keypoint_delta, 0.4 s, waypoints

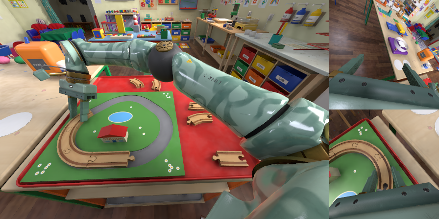R -308 294 263, -18 84 -50, -94 0 34, 39. L -467 42 -253, -74 50 45, 33 -32 89, 110. Base. Head -40 45. Camera 1067, 0 70 71, 100 0 0

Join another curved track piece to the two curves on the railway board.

R500500500519500493482500506 L500500500 B500500500
